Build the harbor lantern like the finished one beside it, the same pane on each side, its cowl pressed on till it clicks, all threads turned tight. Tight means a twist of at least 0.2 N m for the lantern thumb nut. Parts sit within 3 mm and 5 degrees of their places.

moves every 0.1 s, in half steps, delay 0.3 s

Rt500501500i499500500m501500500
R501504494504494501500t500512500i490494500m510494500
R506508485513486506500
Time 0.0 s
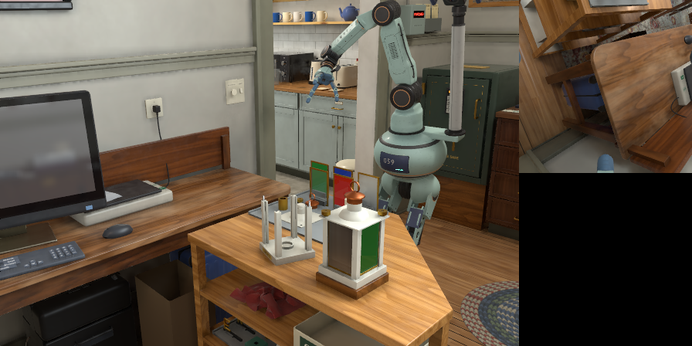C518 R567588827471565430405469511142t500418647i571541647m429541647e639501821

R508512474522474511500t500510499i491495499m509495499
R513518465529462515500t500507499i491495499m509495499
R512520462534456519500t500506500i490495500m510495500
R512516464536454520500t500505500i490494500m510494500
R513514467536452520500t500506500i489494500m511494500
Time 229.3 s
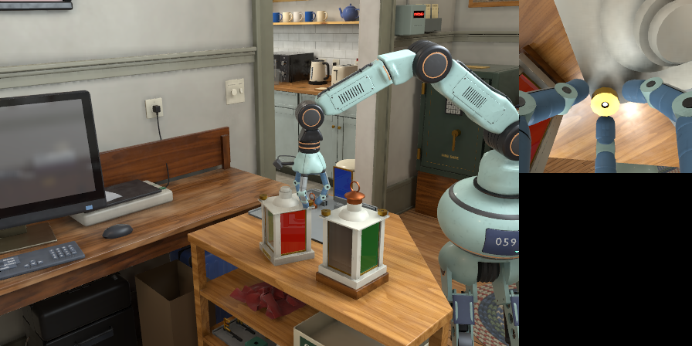C518 R530629586500600500537500593032t500476647i520513646m479512647e610533590

Rt500500499i496498500m501500500
Rt500505497i495496497m508496496
Rt500515492i483489489m519489488
Rt500523488i475485482m528484480
R500500500500504500500t500518491i480488487m523487485
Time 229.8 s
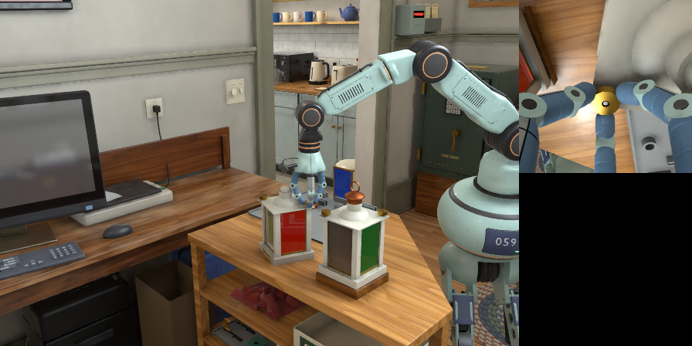C518 R530629586500600500499500600022t500481647i516510647m484509648e610533590

R500498500500522500500m521487486
R500498500500544500500
R500498500500554500500m520485486
R498498500500556500500t500520490i476488485m522483484
R498498500500556502500t500522488i471488482m523481482
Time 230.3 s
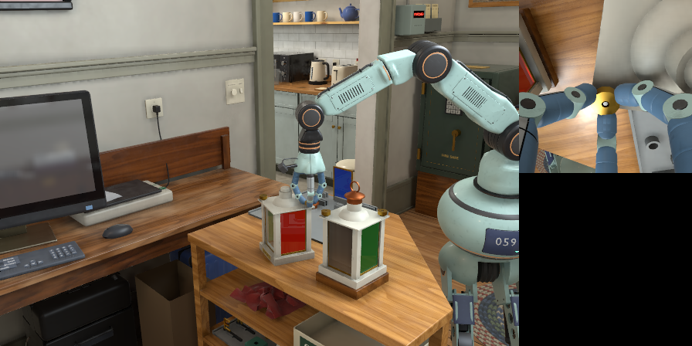C518 R530629586500600500511500599018t500483646i515508646m486510646e610533590

R496498503500552502500t500524486i467488478m525481480
R496500503500534500500i466490478m523480480
Ri467492479m524478480
R500498502t500521488i471496482m522478481
Rt500523486i468495480m524476478
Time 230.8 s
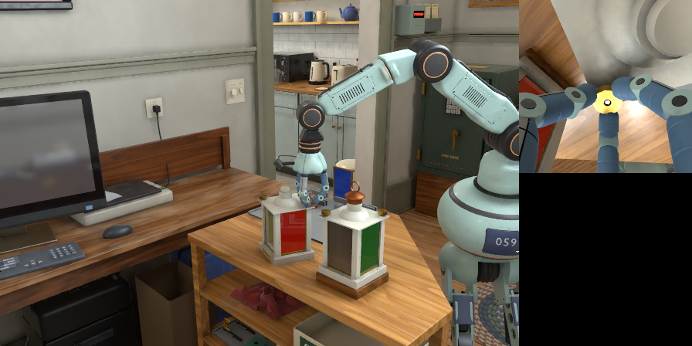C518 R530629585500600500555500583017t500484646i517503645m488511646e610533590

R500498502500506500500
R500498502500526500500i467496480m524475478
R500498502500542502500
R502498502500534502500i467497480m523473478
Ri467499480
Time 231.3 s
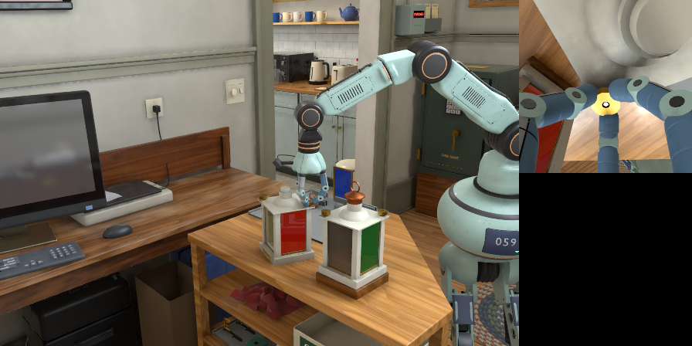C518 R530629586501600500560500580017t500484645i516503645m488511646e610534590

Rt501523487i466501480m521470478
hold
R502498502500506500500t501523486i466502480m520469477
R502498502500526500500
R502498502500544500500t501523487i465504481m520468477
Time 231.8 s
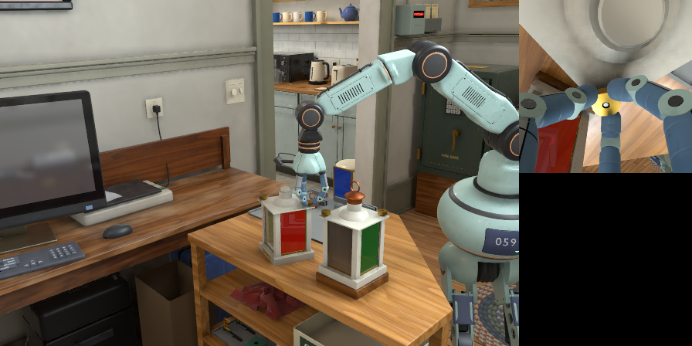C518 R530629586500600500574500568017t500484645i516501645m489512646e610533590

R502498502500534500500
R502498502502516500500t501523487i465506481m519466477
Rt501523486m519465476
R502498500500502500500t501523486i465507481
Rt502523486m519465476
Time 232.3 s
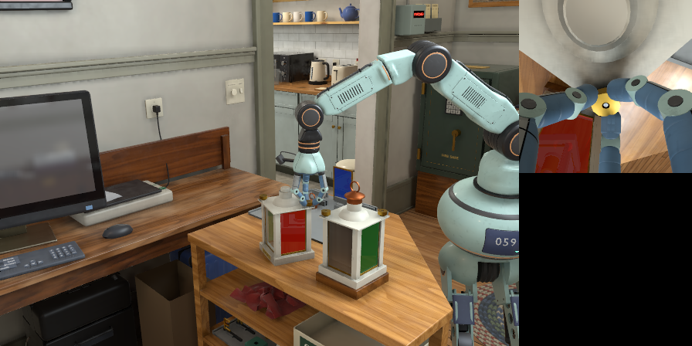C518 R529629586500600500586500550017t500484645i516501645m488512646e610533590

Rt502523487
Rt501518490i472504486m517472482
Rt500506497i491499496m507492496
Rt500499500i501500500m499500500
Rt500497500i502502500m497501500
Rt500496500i503504500m495501500
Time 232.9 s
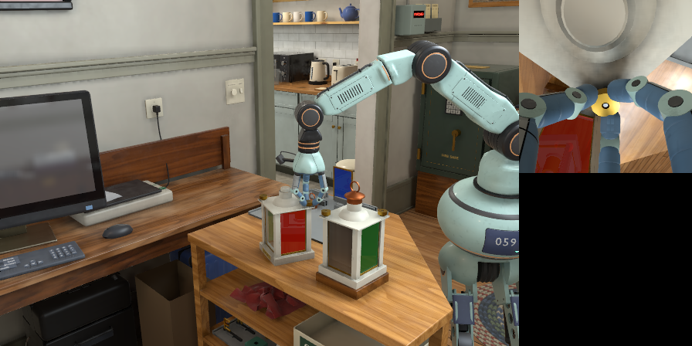C518 R529629586500600500586500551017t500484645i516502645m488513646e610534590

Rt500494500i505507501m492500500
Rt500494500i505508501
Rt500497500i502508501m495499500
R500498500t500499501i500505501m498499501
R500486500
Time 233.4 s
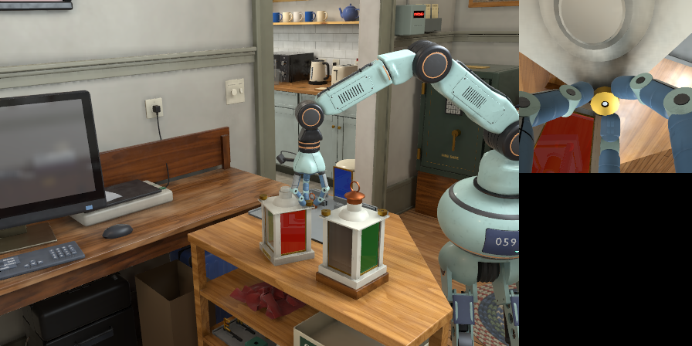C518 R530629586500600500587500550026t500479646i520504645m484514646e610533590

R500470502t500493500i506505500m493503500
R501462506t500486500i511507500m488506500
R504460513500500502500
R508470537503498504500t500493500
R514484562505496505500
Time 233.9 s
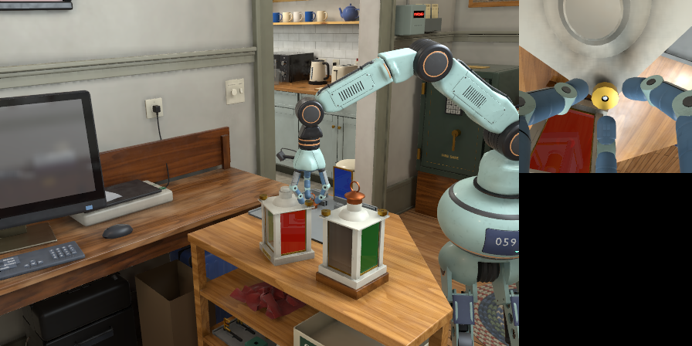C518 R530624586500600500587500550040t500472647i525514647m476514647e612531590

R520498584505496507500i501501500
R522510596506496509500
R523518602506494511500
R524520597508494511500
R524524597508494511500
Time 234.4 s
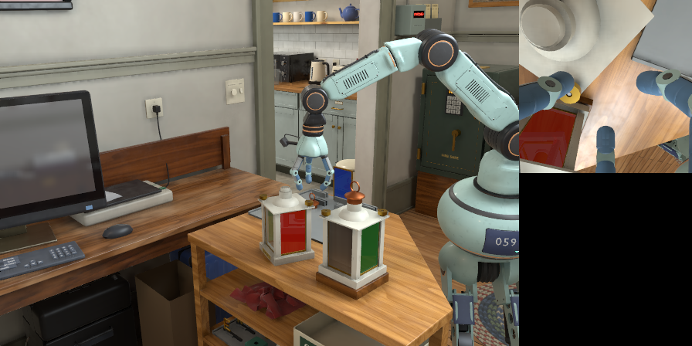C518 R533620601495600503586503552060t500462647i533519647m467519647e617524597

R522528598508494513500
R523532600510494513500
R524532595510494513500
R524532593510494513500
R522534594510494513500
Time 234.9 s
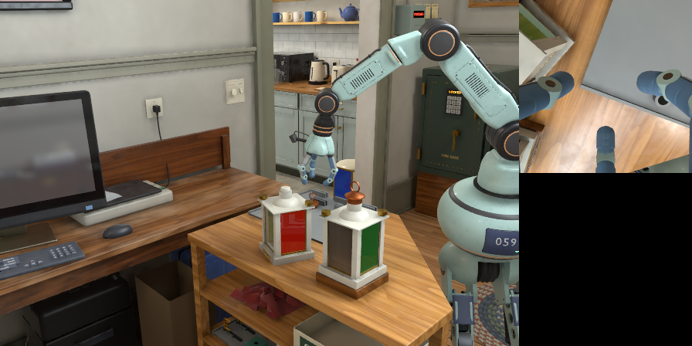C518 R539626628483598508582509557060t500462647i533519647m467519647e622519606

R522538594508494513500
R522542596508494511500
R522542594510496511500
R521544592510496511500
R520542582508496509500
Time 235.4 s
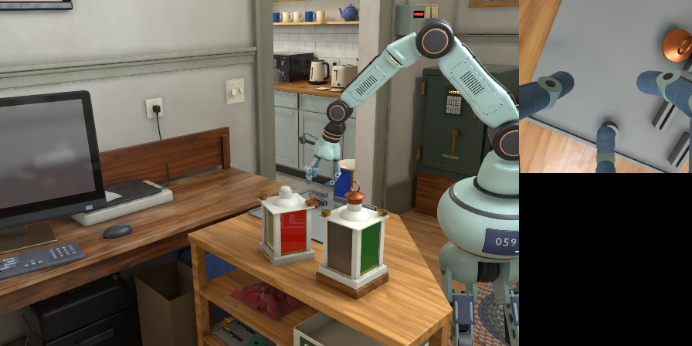C518 R544635652473595514578513562060t500462647i533519647m467519647e622520615

R516540570507496505500
R510532551505498503500
R507522531
R504510513502500502500
hold
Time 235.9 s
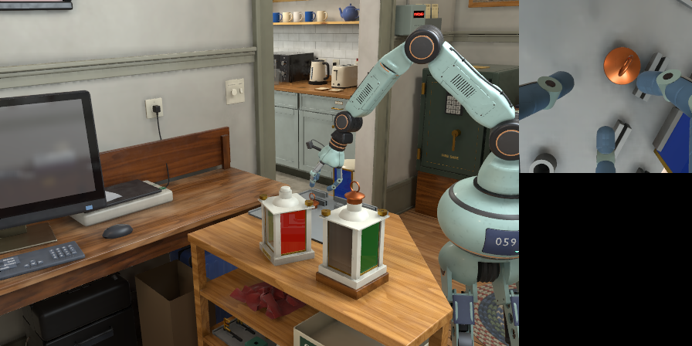C518 R549647676464591520574515566060t500462647i533519647m467519647e619526630

hold
hold
hold
R490508502495500495500
R481516507492500487500
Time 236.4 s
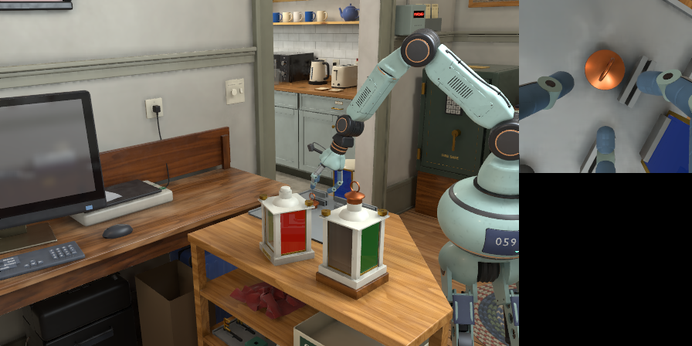C518 R550649679463591521574515566060t500462647i533519647m467519647e618527631

R478522514489500480500
R476524516486500474500
R478526514485500470500
R482528511485500470500
R485532509486500474500
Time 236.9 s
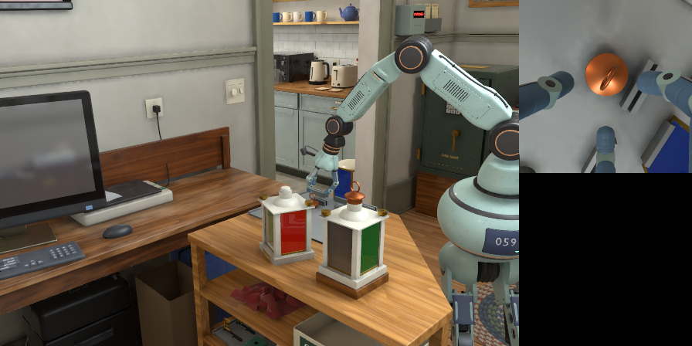C518 R546653681474595514575511565060t500462647i533519647m467519647e615532634

R489534506486500476500
R494532503491500483500
R498530500
R500526500
R500522500498500500500
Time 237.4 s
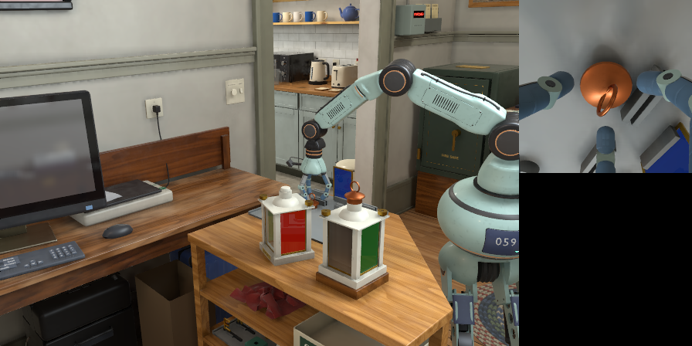C518 R543662683500600501576500565060t500462647i533519647m467519647e604552642

R500516500
hold
hold
hold
hold
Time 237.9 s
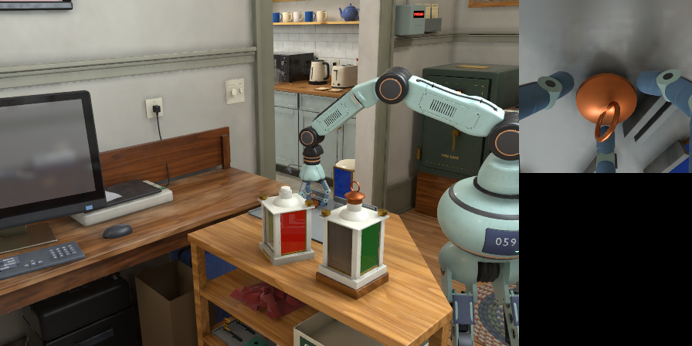C518 R543667683500600500576500565060t500462647i533519647m467519647e603556643

R500500502t500505500i496498500m504497500
hold
Rt500505500i496498500m504497500
Rt500505500i496497500m505497500
Rt500501500i496497500
Rt500501500i499499500m502499500
R500502500t500507498i492496497m509495497
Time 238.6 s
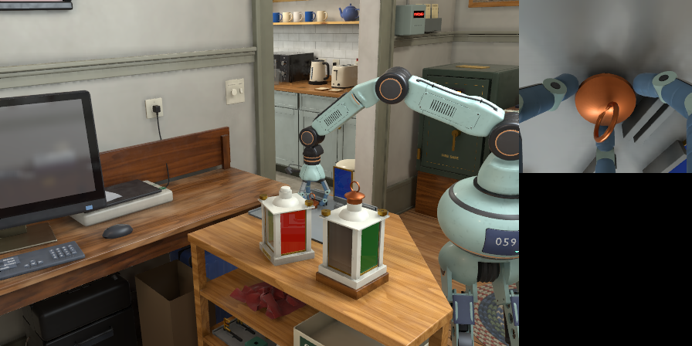C518 R543667683500600500576500565052t500467647i529517647m471517647e603556643

Rt500513496i485492494m516491494
Rt500517494i480489491m520488491
Ri481489492
hold
Rt500515495
hold
R500498500
R500486500
R500472498500498500500
R496460488500490500500
R492456477500478500500
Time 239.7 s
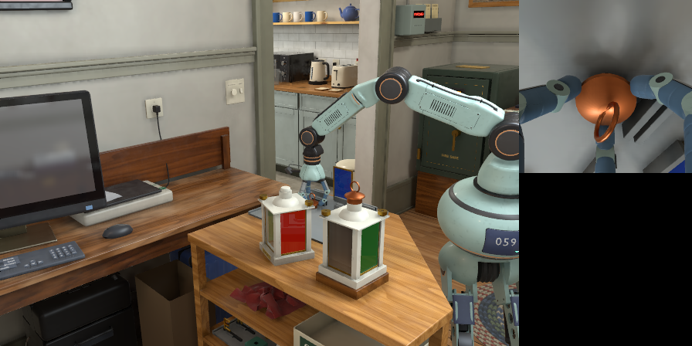C518 R543666683500600500576500565047t500469646i527516646m473516646e604555643

R487446460500464500500
R481434444500450500500
R477430433500440500500
R476434429500432500500
R476440429500428500500
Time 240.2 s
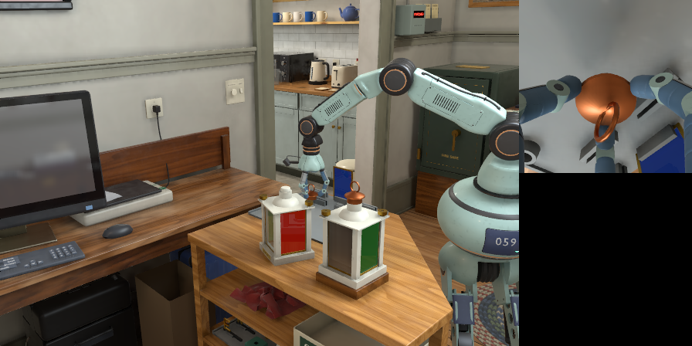C518 R540652675500600500557500582047t500469646i527516646m473516646e605546637

R478446429500430498500
R478450431500430498500
R477452433500430498500
R477456435498430500500
R477458433498430500500
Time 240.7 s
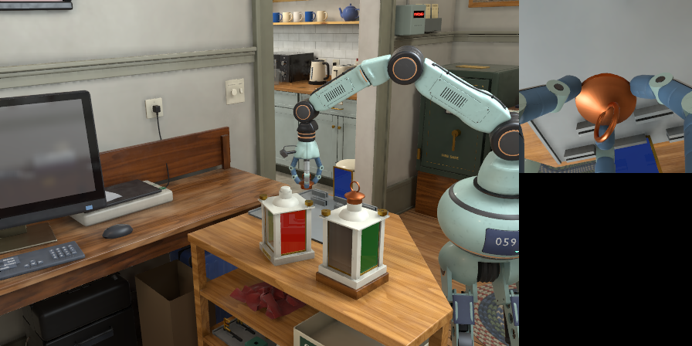C518 R534636655500600501495499600047t500469646i527516646m473516646e607538624

R479460433500430500500
R478460431500430500500
R476460429500430498500
R476462429500430498500
R476462427500428500500
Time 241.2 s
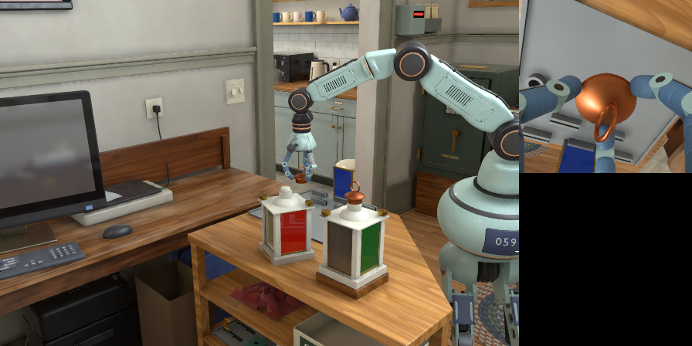C518 R528625637499600500435499576047t500469646i527516646m473516646e608534615

R475462425498428500500
R475462421498430500500
R472462417500432500500
R472462413500434500500
R472466413500438498500
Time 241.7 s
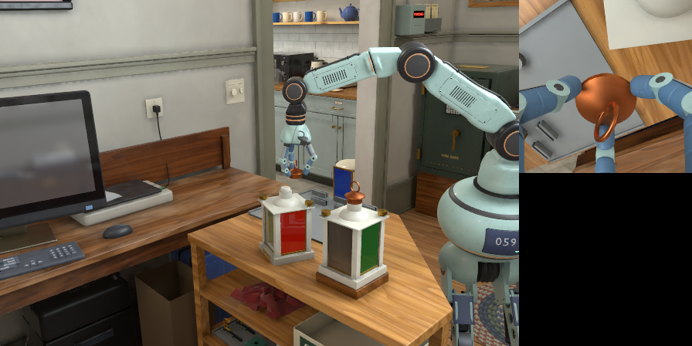C518 R522615619500600500403500525047t500469646i527516646m473516646e607535608

R475474425500450500500
R480486440500466500500
R488498462498480500500
R493508481498490500500
R497508494
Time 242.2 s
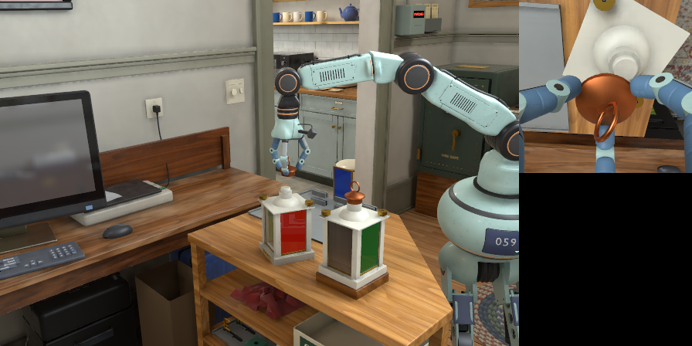C518 R515607597500600501404500471047t500469646i527516646m473516646e603542598

hold
R500500500500500500500
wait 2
R498510502
R498520502500498498500
R498526502
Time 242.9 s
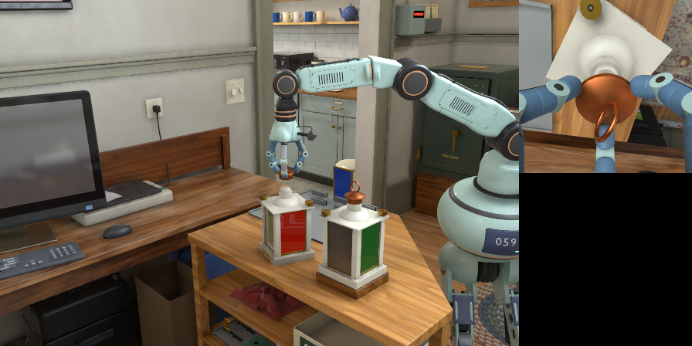C518 R514608593500600500407500464047t500469646i527516646m473516646e601545596

R498526502
R498524500
R500518500
R500514500
R500508500
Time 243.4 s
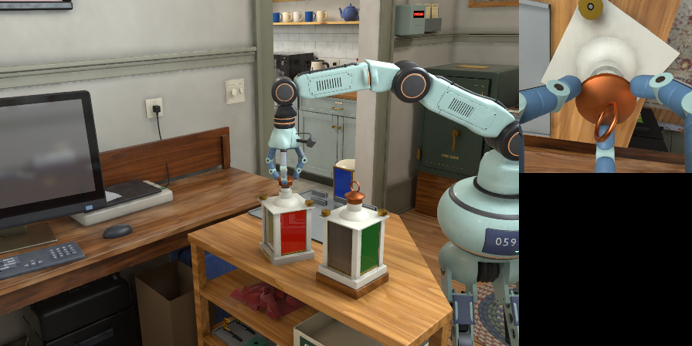C518 R514614594501600500407501463047t500469646i527516646m473516646e600548596

R500506500
hold
hold
hold
R500502500
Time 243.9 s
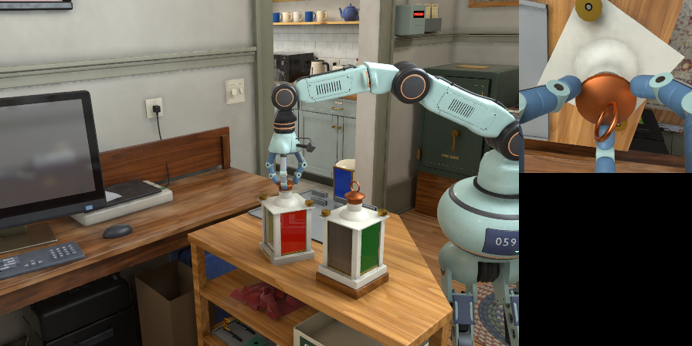C518 R513616594501600500407501464047t500469646i527516646m473516646e600548596

R500506500
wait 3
Rt500511496i486491495m515492494
Rt500504499i495497499m505497499
Rt500499500i501501500m499500500
Rt500498500i502501500m498501500
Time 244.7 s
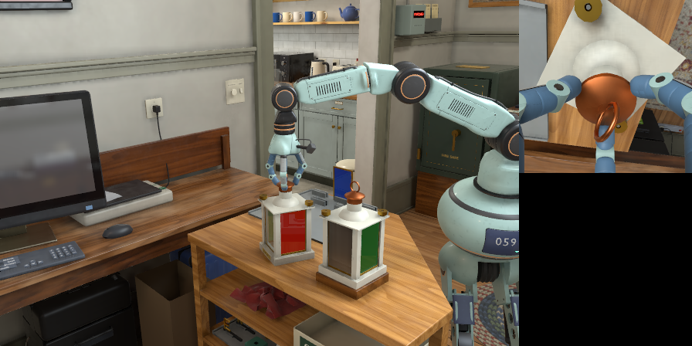C518 R513617594501600500407501464047t500469646i527516646m473515646e600548596

hold
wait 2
R500496500
R500492500t500505500i495497500m504498500
Rt500510500i491495500
Rt500504500i496498500m504498500
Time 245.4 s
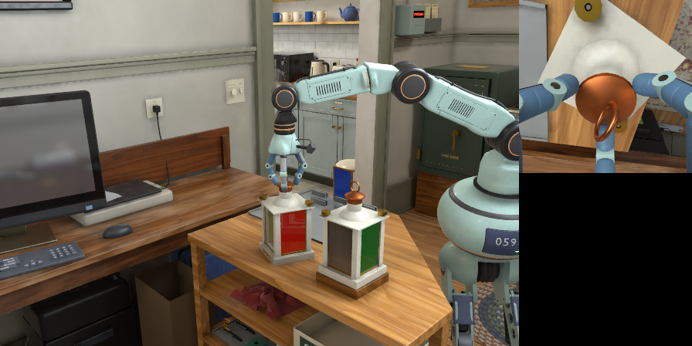C518 R513617594501600500407501464052t500466646i530517646m470517647e600548596

Rt500504499i494497498m506497498
Rt500504498i493495497m508495497
R500510500t500507498i491494497m509495497
R500520500
R500528500
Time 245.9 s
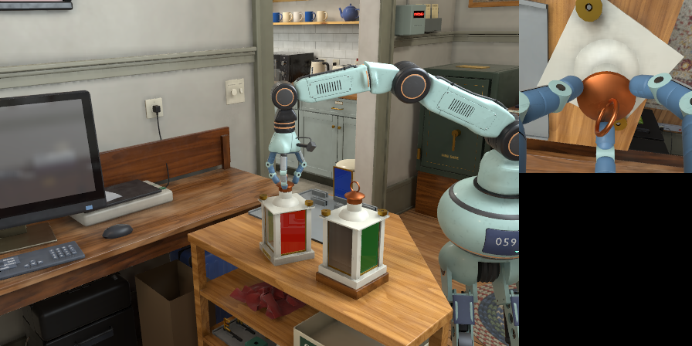C518 R513616594501600500407501463045t500470647i526515647m473515646e600548596

R500534500500498498500
R498534500
hold
hold
hold
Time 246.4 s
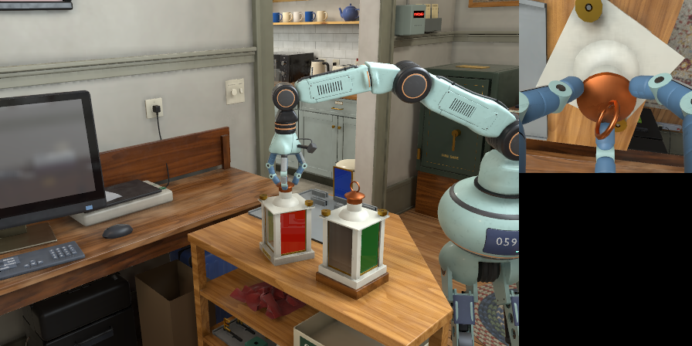C518 R514617594500600500407500463045t500471646i527516646m474515645e600548596

R500538500
R500544500
R498542500
Rt500507498i490494497m510495498
Rt500506498i491496497m507496498
R502498500t500508498i490496497m508496498
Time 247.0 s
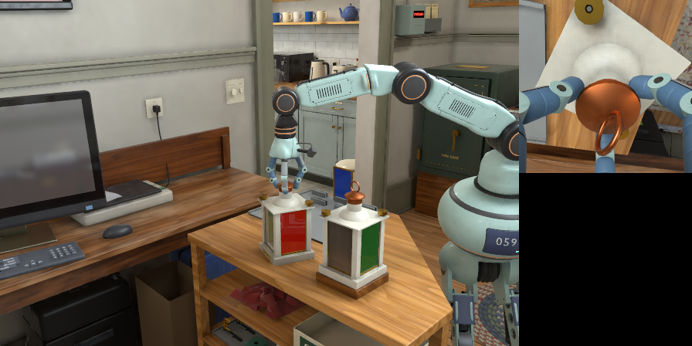C518 R513623594501600500407501463036t500474646i523512646m477513645e599549596

Rt500508497i489495496m509494496
Rt500508497i488494495m510493496
Rt500506498i491495497m508495497
Rt500502499i497498499m503498499
Rt500499500i501501500m499501500
Rt500497500i503502500m497502500
Rt500495500i504503500m496503500
Rt500491500i506504500m493504500
Rt500493501m494503501
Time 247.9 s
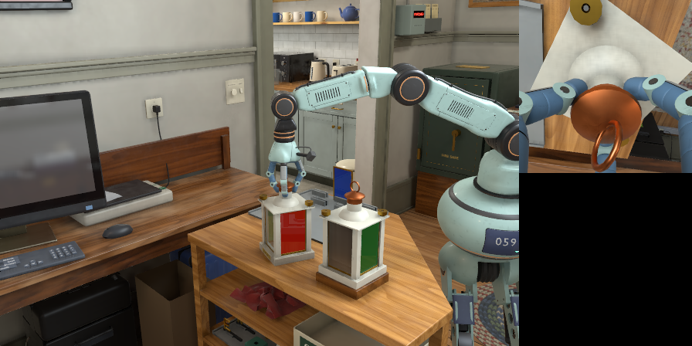C518 R513623594501600500407501463037t500474646i524513646m477513646e599549596

hold
hold
R500494500
R500488500
R500484502
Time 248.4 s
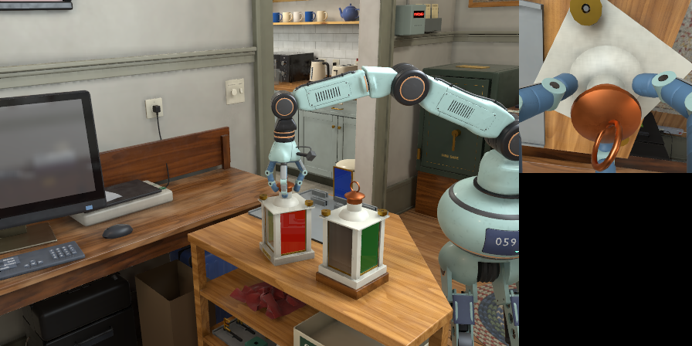C518 R513622594501600500407501463053t500465647i530517646m470517646e599549596

R500484502
R500484500
R500488500
R500492500i500500501
hold
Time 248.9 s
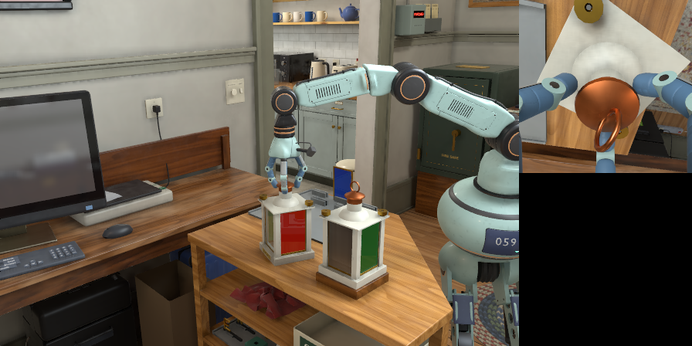C518 R514619594501600500407501463054t500465647i530517646m470517646e599548596

hold
Rt500506500i495497500m504498500
hold
Rt500506500i499500500m504497500
Rt500504499i494497498m504497499
Rt500508497i487493495m511494496
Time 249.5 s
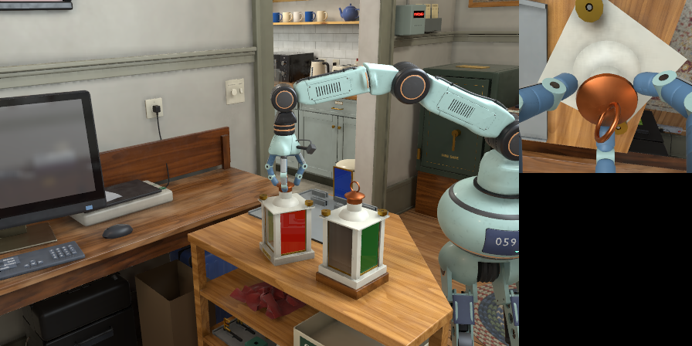C518 R514618594501600500407501463051t500467647i530517647m471517647e599548596

Rt500513495i481489492m517490493
Rt500514495m517490493
R500498500
Rt500513495
R498496500
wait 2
R500498500t500510497i486492496m512494496
Rt500503499i495497499m504498499
Rt500499500i501501500m499501500
Rt500497500i503502500m497502500
Rt500496500i504502500m496502500
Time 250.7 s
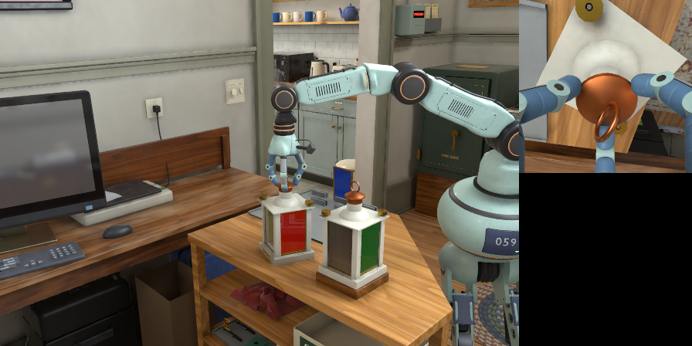C518 R513617594501600500407501463049t500468647i529516647m472516646e599548596

hold
R500500500t500497500i501501500
Rm499501500
R500498500
R500484500
R500468500
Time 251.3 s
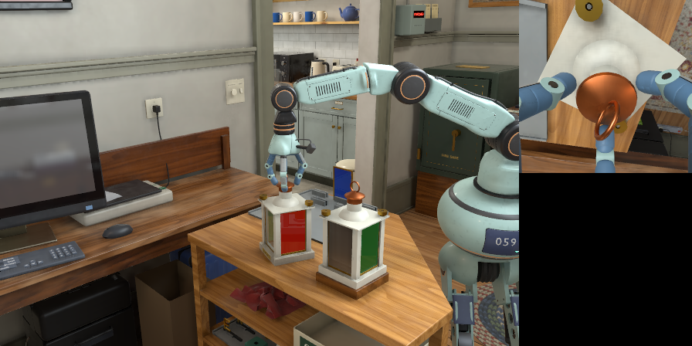C518 R513617594501600500407501463058t500463647i533518647m468518647e599548596

R500452500
R500442500
R506446501499502504500
R514458502499500508500
R535468500499500516500
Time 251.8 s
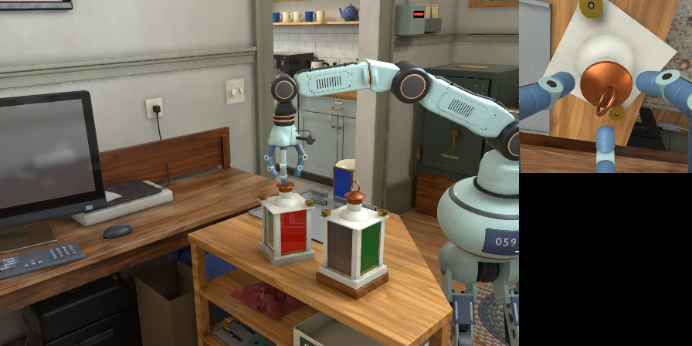C518 R513607594501600500407501463059t500463647i533519647m468519647e600548597

R551476502498500525500
R568480505499500531500
R580488507498500537500
R588494506496500539500
R588496506498500537500
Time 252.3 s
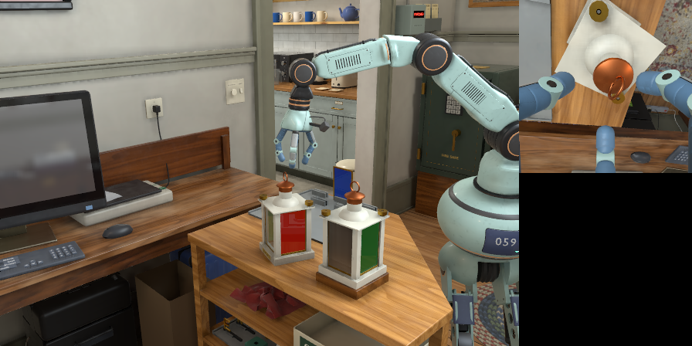C518 R523599594483598498409483463059t500463647i533519647m468519647e619522595

R582498507499500533500
R564500508500500522500
R541498505500500512500
R521500503499500506500
hold
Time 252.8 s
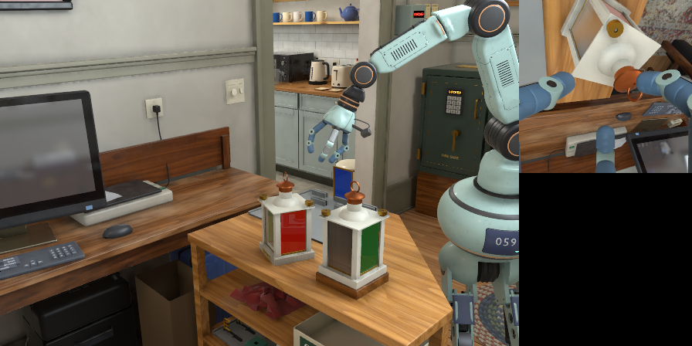C518 R543597596452588496419454464059t500463647i533519647m468519647e651504594

hold
hold
hold
hold
hold
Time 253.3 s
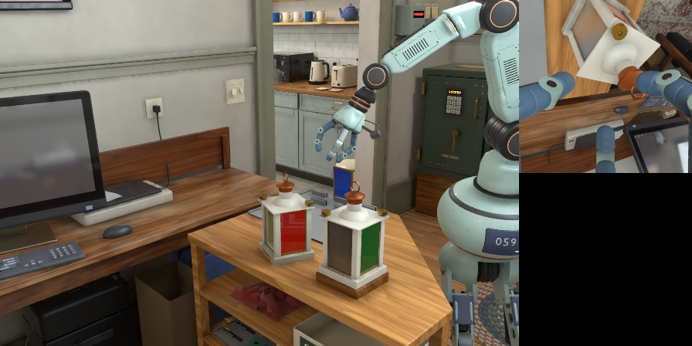C518 R546597596450586496420452464059t500463647i533519647m468519647e654502594

hold
hold
hold
hold
hold
